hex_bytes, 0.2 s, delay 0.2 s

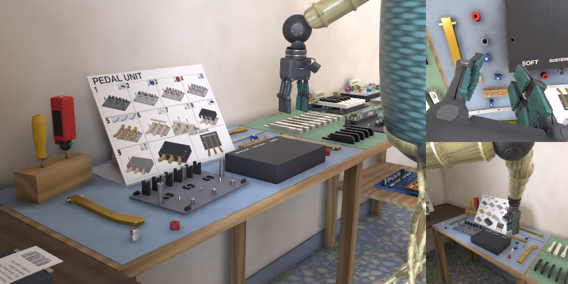R 248 286 1519, 0 100 0, -89 0 -46, 52. Camera 432, 0 26 97, 100 0 0

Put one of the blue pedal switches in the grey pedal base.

7B378F97280480B873960
